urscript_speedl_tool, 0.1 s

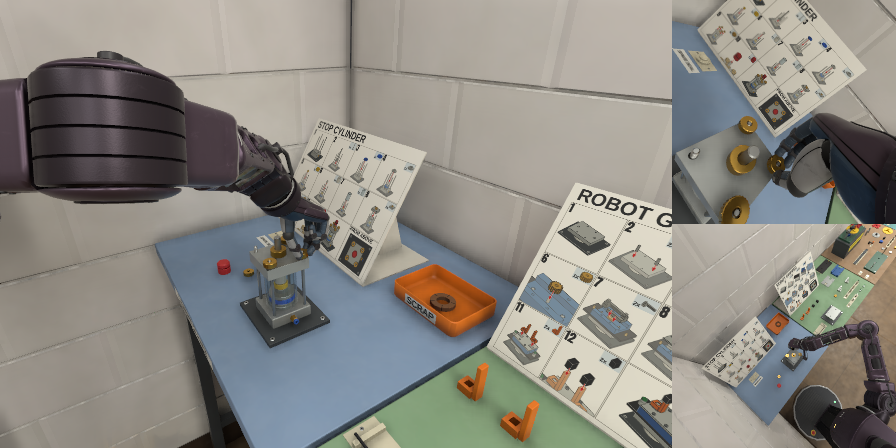R -59 333 588, 0 100 0, 65 0 76, 10, tips 7 27 103, 17 52 105, 2 47 104, -8 34 51, -18 34 46. Base. Camera 1328, 0 44 90, 100 1 0

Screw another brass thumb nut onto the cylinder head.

speedl(in_tool([0.000, 0.000, 0.000, 0.03, 0.02, 0.92]), a=5)
rq_move(255)
set_thumb([0.000, 0.000, 0.000])
set_index([0.000, 0.000, 0.000])
set_middle([0.000, 0.000, 0.000])
set_ring([0.000, 0.000, -0.009])
set_little([0.000, 0.000, 0.000])
set_base([0.000, 0.000, 0.00])
